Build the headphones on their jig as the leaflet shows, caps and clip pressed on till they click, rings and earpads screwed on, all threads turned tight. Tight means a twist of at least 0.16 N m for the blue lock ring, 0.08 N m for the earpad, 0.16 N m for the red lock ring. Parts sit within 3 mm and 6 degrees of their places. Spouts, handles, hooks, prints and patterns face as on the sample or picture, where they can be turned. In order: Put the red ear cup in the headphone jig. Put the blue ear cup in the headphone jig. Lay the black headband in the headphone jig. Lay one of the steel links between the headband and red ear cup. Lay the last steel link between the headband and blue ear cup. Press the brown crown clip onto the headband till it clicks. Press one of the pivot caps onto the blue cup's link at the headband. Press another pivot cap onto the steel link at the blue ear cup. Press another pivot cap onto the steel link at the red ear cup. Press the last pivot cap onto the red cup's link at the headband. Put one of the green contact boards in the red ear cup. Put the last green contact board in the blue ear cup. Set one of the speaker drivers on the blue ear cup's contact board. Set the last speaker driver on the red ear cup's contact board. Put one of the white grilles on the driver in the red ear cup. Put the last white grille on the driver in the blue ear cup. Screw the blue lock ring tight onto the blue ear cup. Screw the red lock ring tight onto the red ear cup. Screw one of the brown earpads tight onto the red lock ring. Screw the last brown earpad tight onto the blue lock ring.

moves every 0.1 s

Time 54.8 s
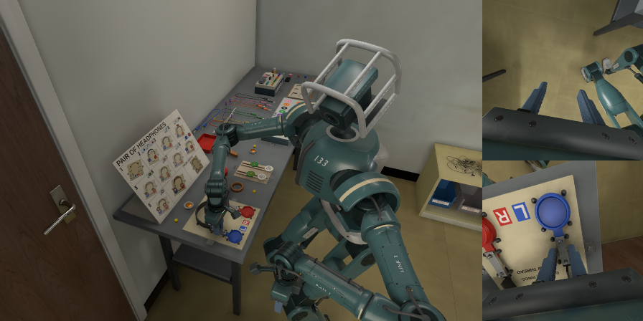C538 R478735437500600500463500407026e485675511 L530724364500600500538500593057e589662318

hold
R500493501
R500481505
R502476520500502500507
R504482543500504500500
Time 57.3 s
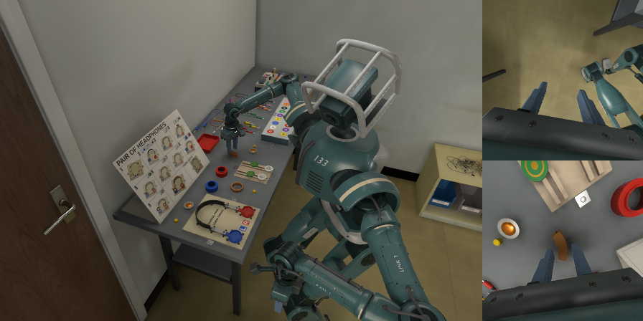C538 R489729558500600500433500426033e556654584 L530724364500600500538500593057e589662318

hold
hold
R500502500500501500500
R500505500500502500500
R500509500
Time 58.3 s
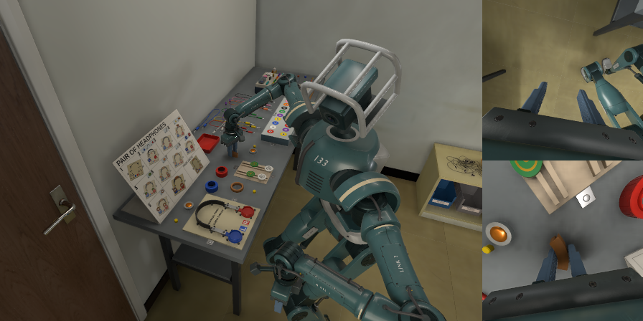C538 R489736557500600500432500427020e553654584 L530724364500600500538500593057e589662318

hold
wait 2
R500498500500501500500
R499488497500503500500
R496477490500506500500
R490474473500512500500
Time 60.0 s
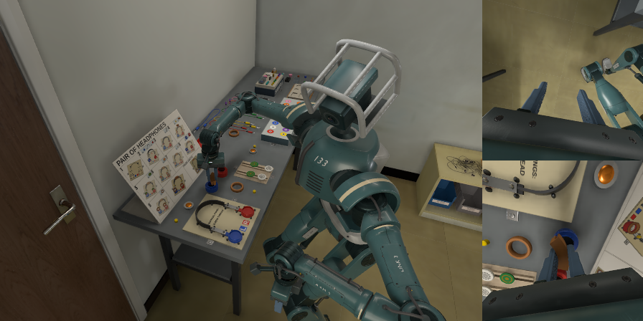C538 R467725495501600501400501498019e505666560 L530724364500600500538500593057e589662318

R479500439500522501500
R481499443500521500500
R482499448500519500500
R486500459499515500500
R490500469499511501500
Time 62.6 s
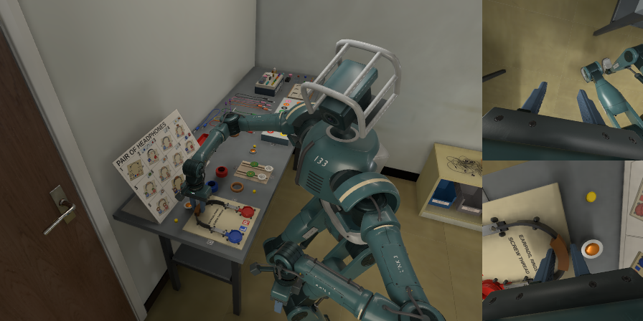C538 R457735463501600501407500537029e488673530 L530724364500600500538500593057e589662318

hold
R500497500
R501486502500501501500
R503474508499502501495
R510474527498504503500
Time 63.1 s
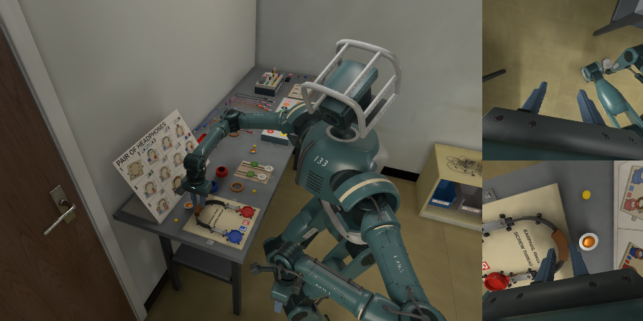C538 R458727466499600500408499539024e489671532 L530724364500600500538500593057e589662318

R518482547496507506500
R523492559495509507500e538489568
R525497563495509507500e548490567
R525500564495509506500
R525500564494509506500
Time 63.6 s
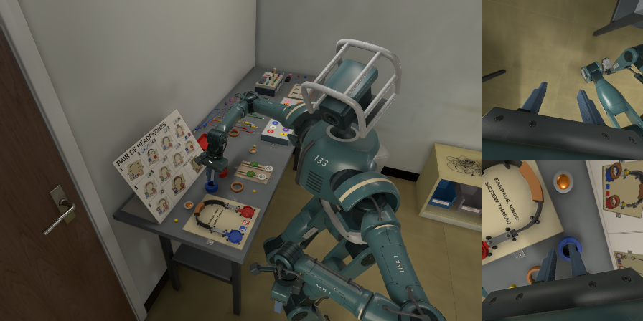C538 R470724497486599492416493553024e509666564 L530724364500600500538500593057e589662318

R524500564494509506500
R521500565494509506500
R515501567494509506500
R506500568494509506500
R495501568493509506500
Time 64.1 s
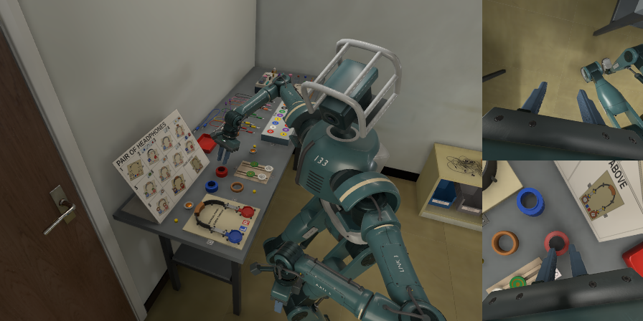C538 R477724531473595483426491567024e547656583 L530724364500600500538500593057e589662318

R483501567493509506500e537490504
R471501563492509505500e514500501
R461501557492508505500
R452502550492508506500
R447502544492508506500
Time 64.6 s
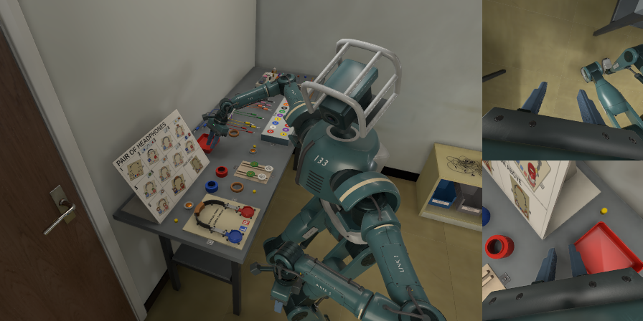C538 R458725561461588475438495579024e553654584 L530724364500600500538500593057e589661318

R445501538493507505500
R448501533493507504500
R457501525494506504500
R468501518496504503500
R482501509498502502500
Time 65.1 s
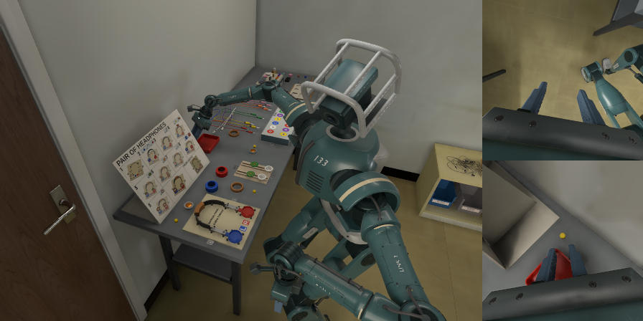C538 R436725575452583470447500585024e535660580 L530724364500600500538500593057e589661318

hold
R500500499500500500500
hold
hold
R492505494499500501500
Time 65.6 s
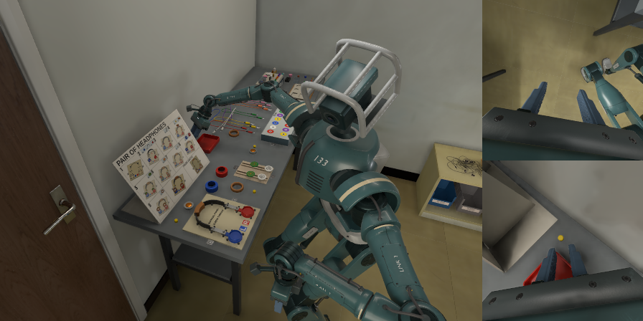C538 R436725575452582470447500585024e534661580 L530724364500600500538500593057e589661318

R484511488499500502500
R481517486499500502500
R484519488499500502500
R489520491498500502500
R492519494
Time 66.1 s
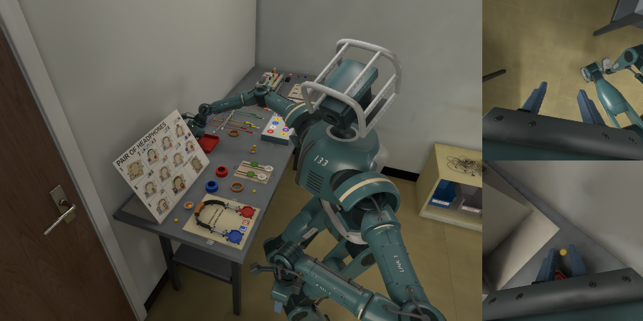C538 R428734569449580468447500585024e526665576 L530724364500600500538500593057e589661318

R496512498
hold
R500500500
hold
R500500500500500500476
hold
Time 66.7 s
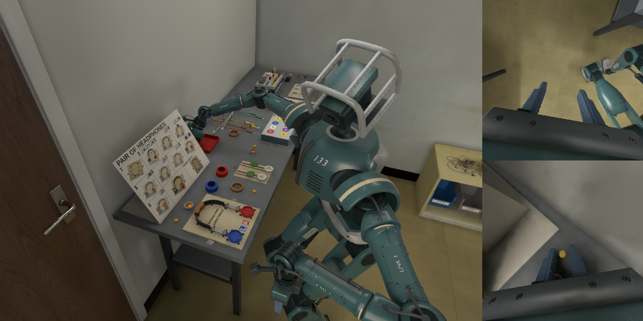C538 R427736569449580468447500585021e524666575 L530724364500600500538500593057e589661318

hold
hold
R500499500
R501490500
R504478501
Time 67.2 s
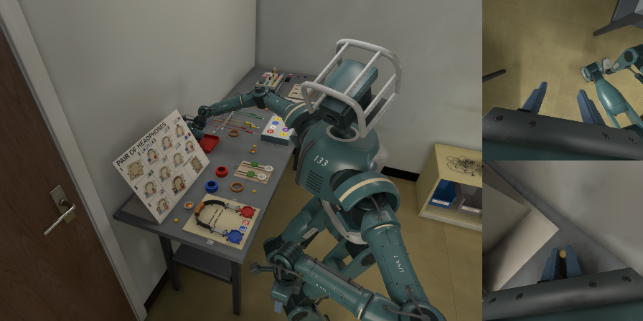C538 R427735569449580468447500585013e525666575 L530724364500600500538500593057e589661318

R515469506
R528467507
R542477496
R552490480
R556498467e551485512
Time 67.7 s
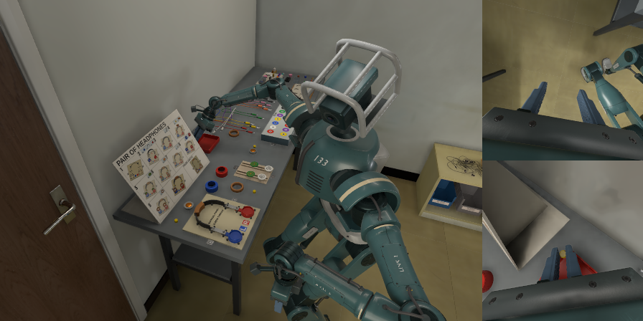C538 R444723567449580468447500585013e544657583 L530724364500600500538500593057e589661318

R555500461500500500500
R550500456500503500500
R545501454500506499500
R537501450499507499500e519487499
R530501447499508499500e509495500
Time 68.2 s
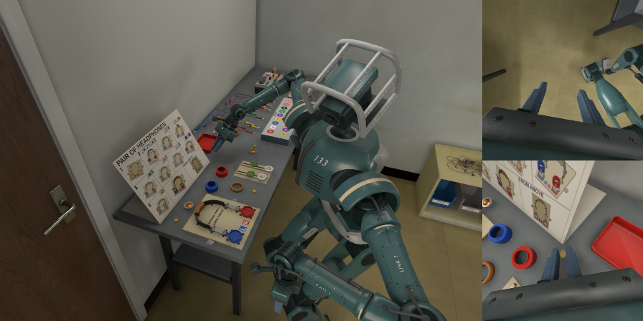C538 R469722545447580472453500588013e562649584 L530724364500600500538500593057e589661318

R522501444500509499500e494506501
R517501441500509500500
R510500438500510500500
R505499437499510500500
R499499436499511500500
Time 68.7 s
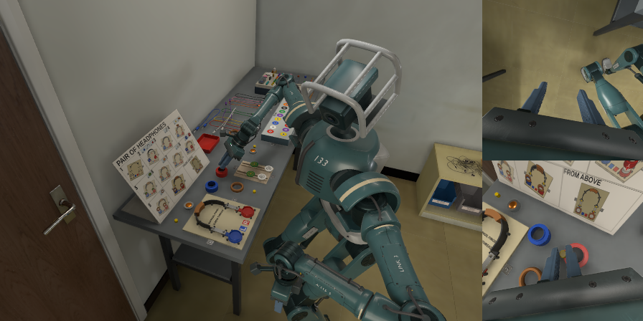C538 R477722514443580481468500595013e548656583 L530724364500600500538500593057e589662318

R496500436500511500500
R495500435500510500500
R496500435500510500500e416529444
R496500436500510500500e425525433
R495500436500510500500e436520424
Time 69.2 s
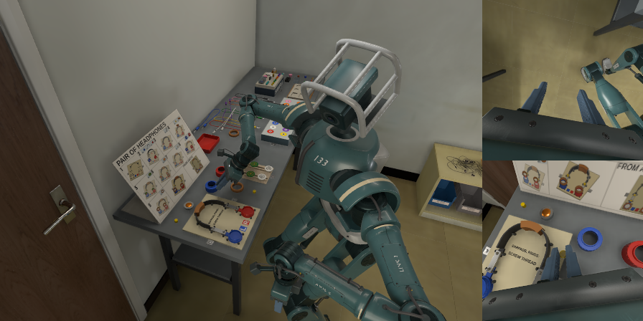C538 R475722481440580492486499599013e506671560 L530724364500600500538500593057e589661318

R495500434500510500500
R496500435500510499500e461514420
R497501438499509499500e470497425
R497503443499508500500e478486430
R498506454500506500500e487486443
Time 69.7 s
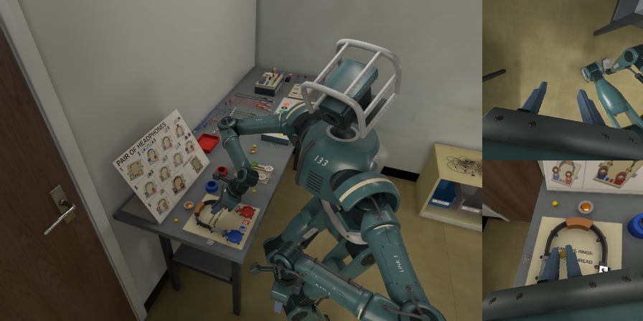C538 R472723448440580503504499600013e486674519 L530724364500600500538500593057e589662318

R499510466500505500500e494491458
R499509481e498495476
hold
hold
hold
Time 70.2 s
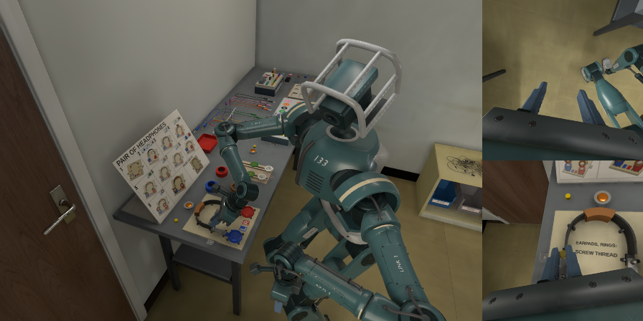C538 R472726439440580505508499600013e485672507 L530724364500600500538500593057e589662318

R500503500
R499507500
R499510500
R500510500
R500510500
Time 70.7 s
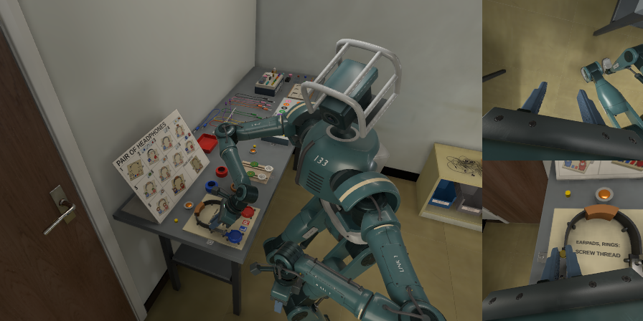C538 R471730439440580505508499600013e485673507 L530724364500600500538500593057e589661318

R500510500
R500507500
hold
hold
R500506500
R500509500
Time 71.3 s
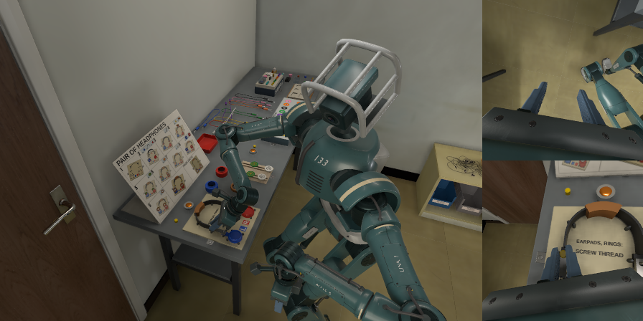C538 R471731439439579505508500600013e485674507 L530724364500600500538500593057e589661318

R500511500500500499500
R500514500
hold
hold
hold
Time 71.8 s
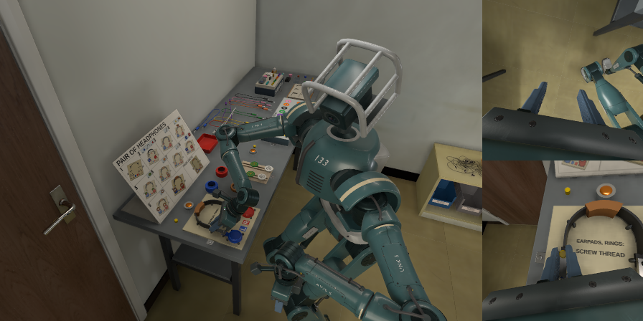C538 R471732439438579505509500600013e485675507 L530724364500600500538500593057e589661318

R500514501
R500517501
R500518500
R500517500
hold
hold
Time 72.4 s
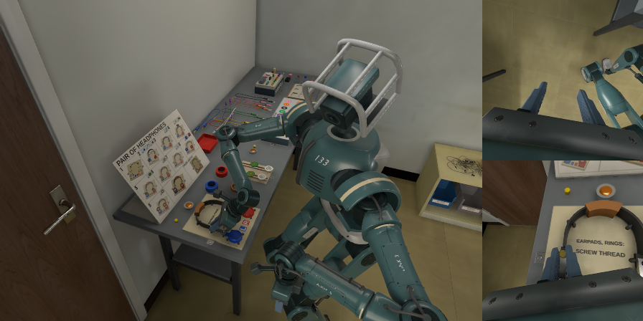C538 R471732439438578506509500600013e485676507 L531724364499600500538500593057e589661318

R500508501
R501500501500500497510
R501498500
hold
R500499500
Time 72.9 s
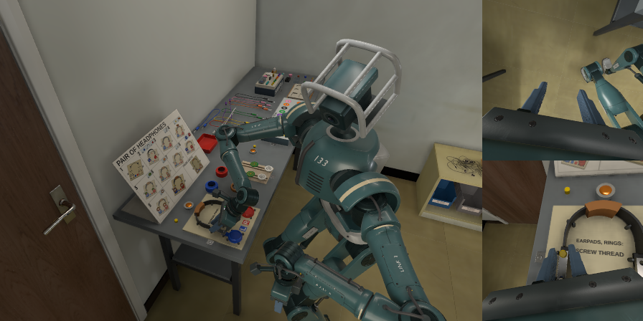C538 R472732439439579506509500600023e485675507 L530724364500600500538500593057e589662318

R499498500
R498489501499501499500
R493479503497504497505
R479481508493511493500
R463489512489520487500e500494520
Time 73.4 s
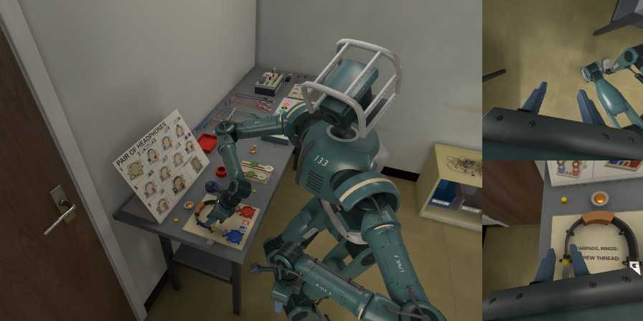C538 R466725441446584506520505598028e485672510 L530724364500600500538500593057e589661318

R450497517486527481500
R443500519485531478500
R446506519487530476500
R451510516489526476500
R465517511491520479500
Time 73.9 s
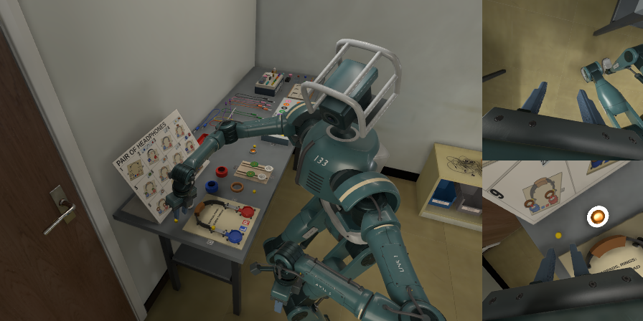C538 R439727450488599503568506573028e485673513 L530724364500600500538500593057e589662318

R477521507494516483500
R489517503497509490500
hold
hold
hold
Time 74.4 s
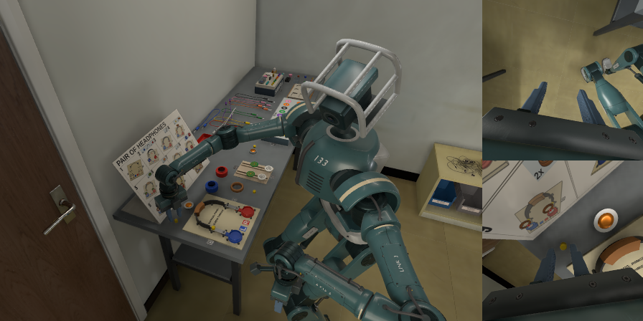C538 R435733451500600500576500565028e485675506 L530724364500600500538500593057e589662318

R501503501
R502506501
R501511501
R500513500500501500472
R500509500
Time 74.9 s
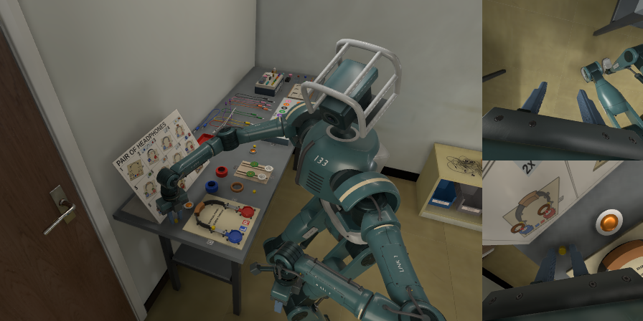C538 R435737452500600500577500564022e486677507 L530724364500600500538500593057e589662318

hold
R500501500
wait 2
R500499500
R502489500500499500500
R506477498500498500500
